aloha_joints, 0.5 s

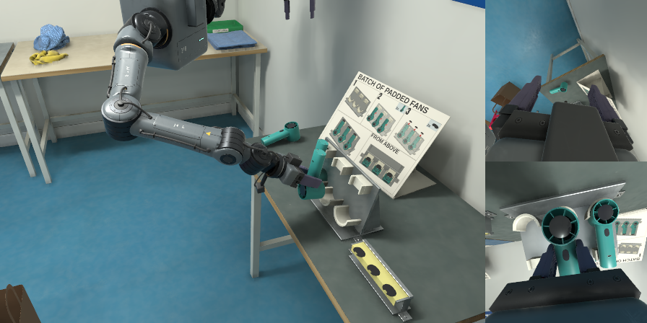R joints 40 63 -53 87 -27 10 60, 633 -329 128, 66 56 -50, -65 76 0, 38. L joints 4 126 13 118 -73 41 -137, 381 398 407, 13 -12 -98, 99 2 12, 94. Torso joints 416. Base. Camera 783 -1246 788, -31 77 -55, 93 37 0
[0.070, 2.203, 0.235, 2.064, -1.266, 0.718, -2.399, 1.00, 0.702, 1.101, -0.922, 1.519, -0.470, 0.176, 1.044, 0.41, 0.416, 0.000, 0.000, 0.000]

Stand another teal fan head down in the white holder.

[0.071, 2.203, 0.235, 2.064, -1.266, 0.718, -2.399, 1.00, 0.733, 1.026, -0.932, 1.460, -0.478, 0.149, 1.021, 0.27, 0.416, 0.000, 0.000, 0.000]
